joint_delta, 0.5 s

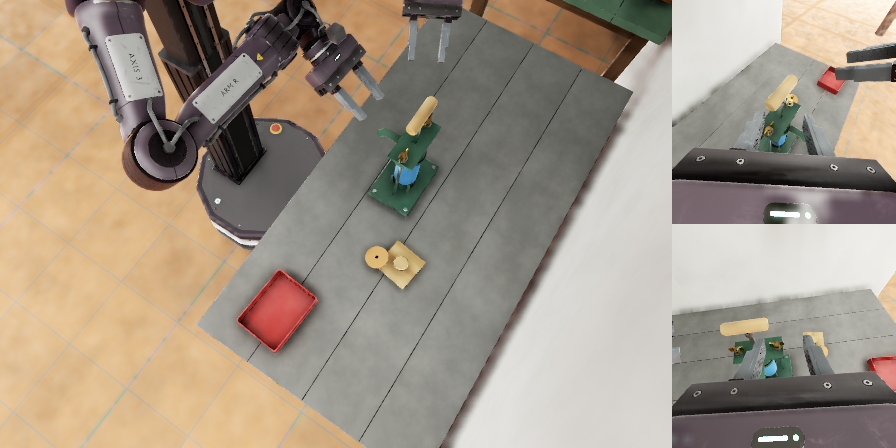R joints 62 39 -101 130 1 -93 100, 450 -47 1158, 83 -5 -56, -6 -100 0, 48. L joints 30 67 -45 118 -36 2 59, 487 113 1157, 39 -73 -56, -88 -47 0, 48. Torso joints 945. Base. Camera 705 -534 1974, -20 28 -94, 83 55 -1

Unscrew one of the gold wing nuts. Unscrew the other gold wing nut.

R506504494504499501507500 L501499499504499495502500 B515533493
